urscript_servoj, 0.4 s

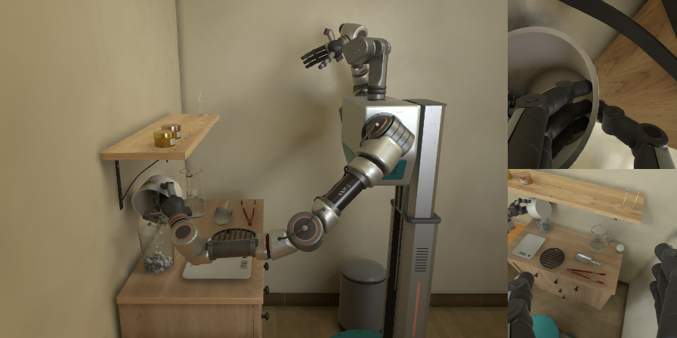R joints 74 112 2 117 -50 92 -80, 226 -381 667, 82 22 -54, 34 -93 13, 126, tips 0 -75 145, 23 74 147, 0 74 147, -23 74 147. L joints 42 21 -30 48 -23 61 -124, 770 214 287, 47 -79 40, -35 24 90, 0, tips 0 7 142, 23 -9 145, 0 -7 145, -23 -9 145. Torso joints 737. Base. Camera 440 1442 677, 3 -97 -26, -100 -3 -1
servoj([1.2928, 1.9527, 0.0356, 2.0427, -0.8796, 1.6030, -1.4042]) # right
rq_move(0) # right
set_thumb([0.000, -0.075, 0.145]) # right
set_index([0.023, 0.074, 0.147]) # right
set_middle([0.000, 0.074, 0.147]) # right
set_ring([-0.023, 0.074, 0.147]) # right
servoj([0.7295, 0.3713, -0.5221, 0.8437, -0.3998, 1.0559, -2.1727]) # left
rq_move(255) # left
set_thumb([0.000, 0.007, 0.142]) # left
set_index([0.023, -0.009, 0.145]) # left
set_middle([0.000, -0.007, 0.145]) # left
set_ring([-0.023, -0.009, 0.145]) # left
set_torso([0.737])
set_base([0.000, 0.000, 0.0000])

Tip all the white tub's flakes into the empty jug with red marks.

servoj([0.7273, 0.3554, -0.5065, 0.8156, -0.3713, 1.0802, -2.1737]) # left
set_thumb([0.000, -0.012, 0.130]) # left
set_index([0.023, 0.007, 0.137]) # left
set_middle([0.000, 0.005, 0.138]) # left
set_ring([-0.023, 0.002, 0.140]) # left
